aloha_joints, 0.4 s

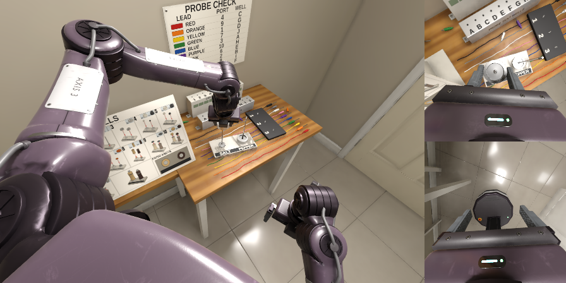R joints -3 1 -29 117 0 -114 29, 371 -57 90, 0 0 -100, 0 -100 0, 110. L joints 107 44 -123 94 -62 -16 -13, 598 303 163, 40 22 -89, 48 -88 0, 51. Torso joints 790. Base. Head 33 49. Camera 120 44 678, 54 36 -76, 55 -84 0
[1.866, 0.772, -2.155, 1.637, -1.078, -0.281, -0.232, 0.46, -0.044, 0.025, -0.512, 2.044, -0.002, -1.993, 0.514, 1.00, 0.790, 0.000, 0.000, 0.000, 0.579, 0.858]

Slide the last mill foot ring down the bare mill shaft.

[1.703, 0.740, -2.170, 1.556, -0.935, -0.354, -0.266, 0.39, -0.043, 0.025, -0.512, 2.045, -0.002, -1.994, 0.514, 1.00, 0.790, 0.000, 0.000, 0.000, 0.578, 0.859]
